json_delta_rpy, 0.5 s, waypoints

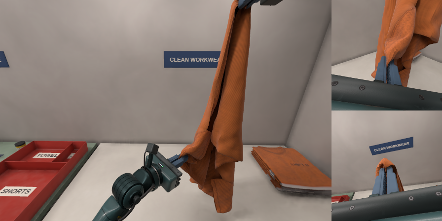R 556 -166 1577, 98 10 -19, 10 -100 0, 4. L 528 -34 1133, 72 -69 -10, -69 -71 -14, 4. Base. Head 3 22. Camera 122 5 1466, 93 5 -37, 5 -100 0

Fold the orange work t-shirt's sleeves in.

{"right": {"position": {"x": 2.3, "y": -16.5, "z": -15.9}, "rotation": {"roll": -0.1, "pitch": 1.0, "yaw": 1.8}, "grip": 0.02}, "left": {"position": {"x": 4.4, "y": 64.1, "z": 45.7}, "rotation": {"roll": 12.9, "pitch": -2.2, "yaw": 0.9}, "grip": 0.03}, "base": {"forward": 0.2, "left": -0.1, "turn_left": 0.0}}
